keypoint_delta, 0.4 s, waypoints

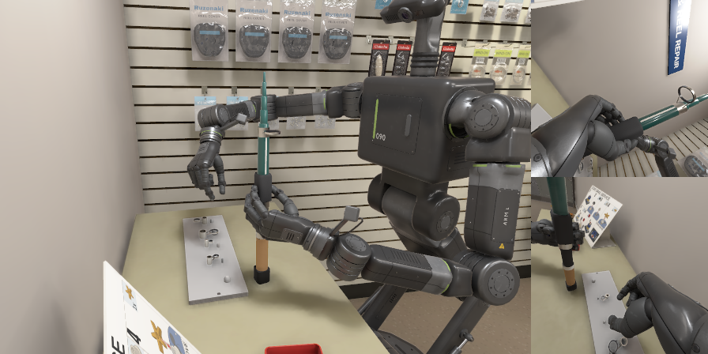R -124 315 827, 28 95 -16, -44 -2 -90, 19, tips 15 23 124, 15 71 125, 7 43 74, -10 40 66, -21 39 60. L -2 255 678, -41 -40 82, 89 1 45, 28, tips 15 -22 125, 21 -65 126, 4 -65 126, -12 -65 122, -28 -61 109. Base. Camera 1285, 1 31 95, 100 -2 0

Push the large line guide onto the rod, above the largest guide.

R448606527483503537517505538t500500500i500500500m500500500r500500499l500500500 L500501500486500493512501505t498478494i499515495m500505499r500502499l501500500 B500500500
